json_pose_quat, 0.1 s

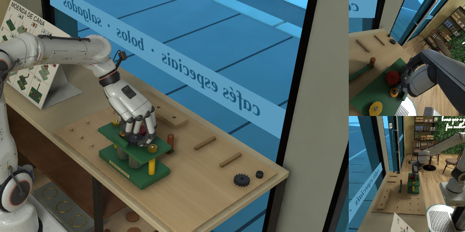R 491 -24 160, 0 0 -100, 25 -97 0, 36, tips 23 36 176, 34 93 178, 9 93 177, -14 61 79, -31 59 72. Base. Camera -379 -1063 1176, 58 58 -57, 73 -68 5
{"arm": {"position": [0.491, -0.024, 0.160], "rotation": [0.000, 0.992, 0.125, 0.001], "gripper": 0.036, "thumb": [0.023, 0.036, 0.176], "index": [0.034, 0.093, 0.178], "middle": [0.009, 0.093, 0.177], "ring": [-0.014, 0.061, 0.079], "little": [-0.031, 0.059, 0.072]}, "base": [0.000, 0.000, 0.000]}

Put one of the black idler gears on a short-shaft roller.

{"arm": {"gripper": 0.022, "thumb": [0.022, 0.036, 0.176], "index": [0.034, 0.092, 0.178], "middle": [0.009, 0.092, 0.177], "ring": [-0.015, 0.061, 0.079], "little": [-0.030, 0.059, 0.073]}}
